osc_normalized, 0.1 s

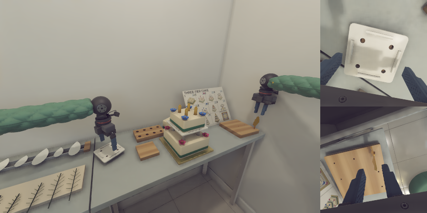R 934 -598 154, 0 0 -100, -91 -42 0, 30. L 646 316 73, 0 0 -100, -56 -83 0, 110. Base. Head 4 20. Camera 155 7 467, 93 7 -35, 8 -100 0

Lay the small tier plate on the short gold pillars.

[0.000, 0.000, 0.000, 0.000, 0.000, 0.000, 0.45, 0.000, -0.002, -0.032, 0.000, 0.000, 0.000, -0.99, 0.000, 0.000, 0.000, 0.000, 0.000]
